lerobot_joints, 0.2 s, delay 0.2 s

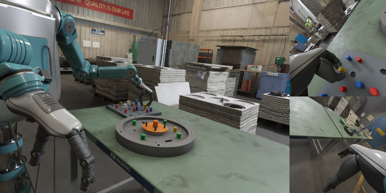R joints 19 11 -11 121 6 -96 15, 473 -206 137, 0 0 -100, 100 0 0, 96, tips 15 -12 123, 21 106 124, 4 106 125. L joints -13 40 34 94 32 -62 18, 346 623 51, -1 0 -100, -78 -62 1, 24, tips 15 -27 124, 23 -66 126, 6 -66 126. Torso joints 352. Base. Camera 693 -434 342, -31 93 -21, 94 34 9
{"right_j1.pos": 19.3, "right_j2.pos": 11.2, "right_j3.pos": -11.4, "right_j4.pos": 120.6, "right_j5.pos": 5.7, "right_j6.pos": -95.8, "right_j7.pos": 15.5, "right_grip.pos": 100, "right_thumb_x.pos": 15.0, "right_thumb_y.pos": -12.0, "right_thumb_z.pos": 123.1, "right_index_x.pos": 21.2, "right_index_y.pos": 105.6, "right_index_z.pos": 124.3, "right_middle_x.pos": 4.0, "right_middle_y.pos": 106.3, "right_middle_z.pos": 125.3, "left_j1.pos": -13.3, "left_j2.pos": 39.9, "left_j3.pos": 33.5, "left_j4.pos": 94.2, "left_j5.pos": 32.5, "left_j6.pos": -61.9, "left_j7.pos": 18.1, "left_grip.pos": 25, "left_thumb_x.pos": 15.1, "left_thumb_y.pos": -27.3, "left_thumb_z.pos": 124.4, "left_index_x.pos": 23.4, "left_index_y.pos": -66.2, "left_index_z.pos": 125.7, "left_middle_x.pos": 6.0, "left_middle_y.pos": -66.0, "left_middle_z.pos": 125.6, "t1.pos": 351.7, "forward.pos": 0.0, "left.pos": 0.0, "turn_left.pos": 0.0}

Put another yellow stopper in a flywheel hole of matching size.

{"right_j1.pos": 19.3, "right_j2.pos": 11.2, "right_j3.pos": -11.4, "right_j4.pos": 120.6, "right_j5.pos": 5.7, "right_j6.pos": -95.8, "right_j7.pos": 15.5, "right_grip.pos": 100, "right_thumb_x.pos": 15.0, "right_thumb_y.pos": -12.0, "right_thumb_z.pos": 123.1, "right_index_x.pos": 21.2, "right_index_y.pos": 105.6, "right_index_z.pos": 124.3, "right_middle_x.pos": 4.0, "right_middle_y.pos": 106.3, "right_middle_z.pos": 125.3, "left_j1.pos": -13.3, "left_j2.pos": 39.9, "left_j3.pos": 33.5, "left_j4.pos": 94.2, "left_j5.pos": 32.5, "left_j6.pos": -61.9, "left_j7.pos": 18.1, "left_grip.pos": 6, "left_thumb_x.pos": 15.2, "left_thumb_y.pos": -35.6, "left_thumb_z.pos": 124.5, "left_index_x.pos": 23.5, "left_index_y.pos": -55.0, "left_index_z.pos": 125.9, "left_middle_x.pos": 6.0, "left_middle_y.pos": -56.0, "left_middle_z.pos": 125.6, "t1.pos": 351.7, "forward.pos": -0.1, "left.pos": 0.0, "turn_left.pos": 0.0}
